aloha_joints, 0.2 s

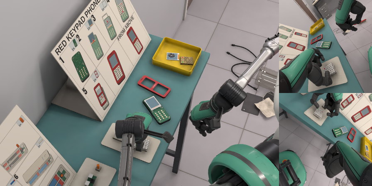R joints 96 24 -93 127 -114 84 -102, 314 48 11, -25 -13 -96, 86 44 -28, 0, tips 21 44 80, 17 48 125, 6 44 74, -10 40 66, -22 38 60. L joints 27 86 -22 129 93 -54 -13, 405 228 29, -1 0 -100, -62 78 1, 24, tips 17 -19 106, 17 -74 108, 6 -43 74, -10 -41 66, -21 -39 59. Torso joints 231. Base. Camera -149 690 1164, 49 -39 -78, -60 -80 2
[0.479, 1.500, -0.392, 2.260, 1.628, -0.949, -0.231, 0.25, 0.017, -0.019, 0.106, 0.017, -0.074, 0.108, 0.006, -0.043, 0.074, -0.010, -0.041, 0.066, -0.021, -0.039, 0.059, 1.681, 0.413, -1.614, 2.224, -1.982, 1.465, -1.775, 0.00, 0.021, 0.044, 0.080, 0.017, 0.048, 0.125, 0.006, 0.044, 0.074, -0.010, 0.040, 0.066, -0.022, 0.038, 0.060, 0.231, 0.000, 0.000, 0.000]

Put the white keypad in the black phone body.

[0.470, 1.524, -0.393, 2.262, 1.645, -0.928, -0.242, 0.25, 0.017, -0.020, 0.107, 0.017, -0.073, 0.108, 0.006, -0.044, 0.074, -0.010, -0.041, 0.066, -0.021, -0.039, 0.059, 1.682, 0.413, -1.614, 2.225, -1.982, 1.465, -1.775, 0.00, 0.021, 0.044, 0.080, 0.017, 0.048, 0.125, 0.006, 0.044, 0.074, -0.010, 0.040, 0.066, -0.022, 0.038, 0.060, 0.231, 0.000, 0.000, 0.000]
